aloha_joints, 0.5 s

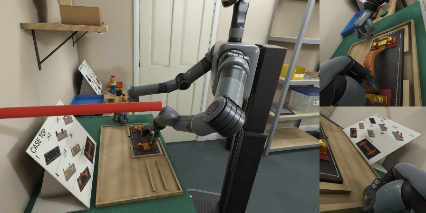R joints 40 9 -16 45 83 -56 -82, 651 -20 830, 13 40 -91, 29 86 42, 0, tips 36 61 82, 22 21 99, 6 44 75, -13 40 67. L joints 11 74 -64 129 2 -36 61, 404 167 876, 4 -2 -100, -87 50 -4, 10, tips 17 -28 124, 25 -65 125, 6 -44 75, -13 -40 66. Torso joints 757. Base. Camera 216 1037 1440, 16 -91 -38, -98 -19 5
[0.191, 1.296, -1.118, 2.248, 0.034, -0.633, 1.058, 0.10, 0.017, -0.028, 0.124, 0.025, -0.065, 0.125, 0.006, -0.044, 0.075, -0.013, -0.040, 0.066, 0.701, 0.165, -0.279, 0.779, 1.457, -0.981, -1.434, 0.00, 0.036, 0.061, 0.082, 0.022, 0.021, 0.099, 0.006, 0.044, 0.075, -0.013, 0.040, 0.067, 0.757, 0.000, 0.000, 0.000]

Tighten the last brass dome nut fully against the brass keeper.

[0.179, 1.279, -1.119, 2.215, 0.020, -0.612, 1.056, 0.10, 0.016, -0.028, 0.123, 0.025, -0.064, 0.125, 0.006, -0.044, 0.074, -0.013, -0.040, 0.066, 0.703, 0.159, -0.278, 0.764, 1.460, -0.977, -1.446, 0.02, 0.029, 0.043, 0.088, 0.027, 0.080, 0.123, 0.006, 0.044, 0.075, -0.013, 0.040, 0.068, 0.756, 0.000, 0.000, 0.000]
